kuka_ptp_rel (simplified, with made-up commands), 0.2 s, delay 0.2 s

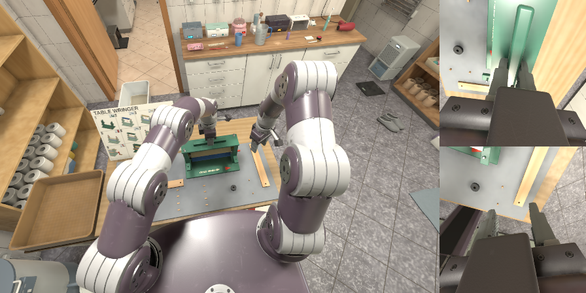R joints 12 26 29 97 0 29 -41, 435 -267 1131, 0 0 -100, 48 -87 0, 50. L joints -28 60 13 57 0 50 118, 529 -61 1087, 0 0 -100, 100 -1 0, 18. Torso joints 949. Base. Camera 15 -15 1812, 55 -10 -83, -18 -98 0

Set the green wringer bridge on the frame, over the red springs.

R: PTP_REL {A1 -0.01, A2 0.12, A3 -0.05, A4 -0.13, A5 -0.01, A6 0.09, A7 0.02}
L: PTP_REL {A1 0.03, A2 0.16, A3 -0.09, A4 -0.18, A5 0.02, A6 0.13, A7 -0.04}
L: GRIP(31.7)
